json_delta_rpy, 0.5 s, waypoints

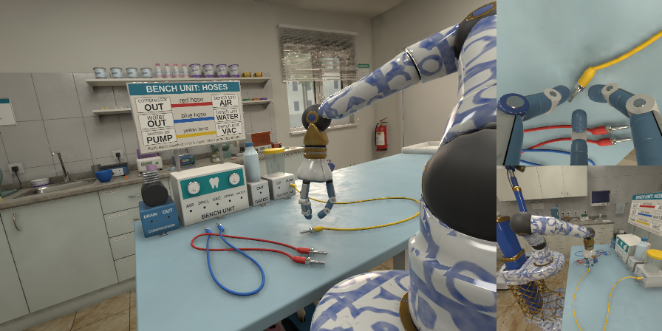R 436 -97 57, 3 12 -99, -98 22 0, 24, tips 0 -20 147, 18 10 147, -17 10 147. Base. Camera -29 306 299, 89 -43 -16, -45 -88 -12

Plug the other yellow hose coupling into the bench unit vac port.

{"arm": {"position": {"x": -7.5, "y": -4.7, "z": -43.0}, "rotation": {"roll": 0.0, "pitch": 0.5, "yaw": -0.5}, "grip": 0.14, "thumb": {"thumb_x": 0.0, "thumb_y": 3.0, "thumb_z": 0.0}, "index": {"index_x": -3.0, "index_y": -1.0, "index_z": 0.0}, "middle": {"middle_x": 2.0, "middle_y": -1.0, "middle_z": 0.0}}, "base": {"forward": 0.2, "left": 0.0, "turn_left": 0.0}}
